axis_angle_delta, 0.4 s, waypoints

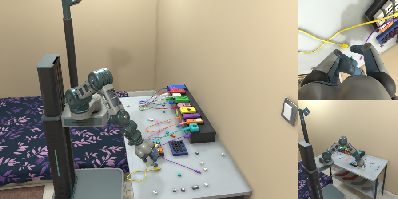R 442 -400 52, 53 2 -85, 85 3 53, 0, tips 0 21 128, 20 0 158, 0 -19 95, -21 0 158. Base. Camera 322 -1707 1115, 6 89 -46, 100 -6 2

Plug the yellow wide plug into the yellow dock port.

position: 0.3 -0.5 -2.3; rotation: 0.01 0.02 1.00 11.0; thumb: 0.0 0.6 -0.6; index: 0.1 0.0 0.0; middle: 0.0 -0.5 0.3; ring: 0.0 0.0 0.0
base: 0.0 0.0 0.0
